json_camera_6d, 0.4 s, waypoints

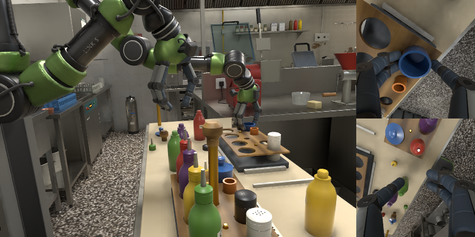R -5 -38 580, 5 97 23, -82 17 -55, 38, tips 0 -28 145, 12 27 147, -12 26 146. L 260 23 942, 4 97 23, 84 -16 51, 50, tips 0 34 145, 12 -33 147, -12 -33 147. Base. Camera 1238, -5 -97 -23
{"right": {"position": [-0.005, -0.038, 0.580], "rotation": [0.570, 0.160, -0.806, -0.820, 0.173, -0.546], "gripper": 0.038, "thumb": [0.000, -0.028, 0.145], "index": [0.012, 0.027, 0.147], "middle": [-0.012, 0.026, 0.146]}, "left": {"position": [0.260, 0.023, 0.942], "rotation": [-0.536, -0.171, 0.826, 0.843, -0.161, 0.514], "gripper": 0.050, "thumb": [0.000, 0.034, 0.145], "index": [0.012, -0.033, 0.147], "middle": [-0.012, -0.033, 0.147]}, "base": [0.000, 0.000, 0.000]}

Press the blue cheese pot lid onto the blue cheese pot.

{"right": {"position": [-0.005, -0.039, 0.580], "rotation": [0.570, 0.159, -0.806, -0.820, 0.173, -0.546], "gripper": 0.038, "thumb": [0.000, -0.028, 0.145], "index": [0.012, 0.027, 0.147], "middle": [-0.012, 0.027, 0.147]}, "left": {"position": [0.261, 0.024, 0.942], "rotation": [-0.536, -0.171, 0.826, 0.843, -0.160, 0.514], "gripper": 0.061, "thumb": [0.000, 0.040, 0.145], "index": [0.012, -0.038, 0.147], "middle": [-0.012, -0.038, 0.147]}, "base": [0.000, 0.000, 0.000]}
